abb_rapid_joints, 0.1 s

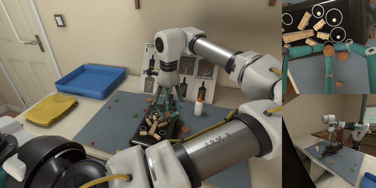R joints 121 50 -97 105 -76 95 -90, 509 -173 118, 1 0 -100, 81 -58 1, 22, tips 0 -18 199, 15 8 199, -14 9 199. Torso joints 215. Camera 5 -362 576, 71 44 -55, 48 -87 -7
MoveAbsJ [121.0,50.2,-97.4,105.1,-75.6,94.9,-89.9], vmax, fine, tool0;
g_MoveTo 21.5;
Set_thumb [0.0,-17.6,198.9];
Set_index [15.2,8.3,199.4];
Set_middle [-14.3,8.5,199.4];
Set_torso [214.5];

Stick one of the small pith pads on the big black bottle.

MoveAbsJ [119.6,50.5,-97.8,105.8,-76.6,93.6,-89.8], vmax, fine, tool0;
g_MoveTo 6.0;
Set_thumb [0.0,-14.6,198.1];
Set_index [11.0,5.4,197.5];
Set_middle [-10.2,6.2,198.2];
